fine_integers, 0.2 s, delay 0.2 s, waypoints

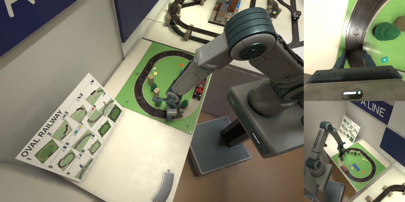R 475 -140 834, 1 -1 -100, -29 -96 0, 51. Base. Camera 689 192 1617, -16 -48 -86, -96 28 2
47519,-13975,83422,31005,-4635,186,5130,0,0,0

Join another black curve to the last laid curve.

47502,-13915,83195,31012,-4586,185,4232,-126,0,2
